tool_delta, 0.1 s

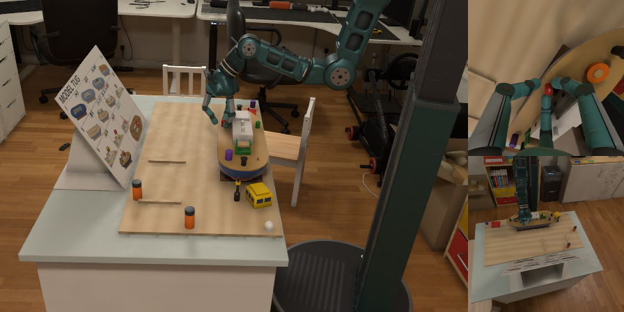R -2 615 1260, 1 100 0, 100 -1 7, 25, tips 0 -19 153, 17 10 154, -20 12 154. Base. Camera 716, 3 51 86, 100 -6 0

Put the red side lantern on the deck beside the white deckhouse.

R499502500500500500493t500501500i499499500m508495501 B500500500
